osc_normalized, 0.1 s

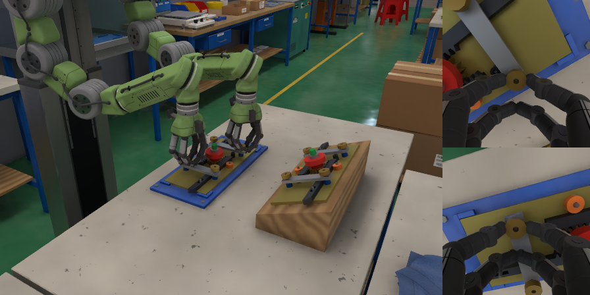R 488 -89 56, 0 0 -100, 23 97 0, 18, tips 19 -17 146, 18 17 146, -18 6 142, -18 -5 142. L 586 65 57, 0 0 -100, 58 82 0, 18, tips 19 17 147, 18 -18 146, -18 -5 143, -18 6 143. Base. Camera 1057 -898 598, -44 77 -45, 87 50 0

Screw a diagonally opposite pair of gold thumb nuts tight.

[-0.011, -0.023, -0.005, 0.000, 0.000, -0.354, 0.96, 0.000, 0.000, 0.000, 0.000, 0.000, 0.000, 0.000, 0.000, 0.000, 0.000, 0.000, 0.000, -0.020, -0.012, 0.003, -0.001, -0.005, -0.354, 0.95, -0.006, 0.007, 0.001, 0.000, 0.000, 0.000, 0.000, 0.000, 0.000, 0.000, 0.000, 0.000, 0.000, 0.000, 0.000]
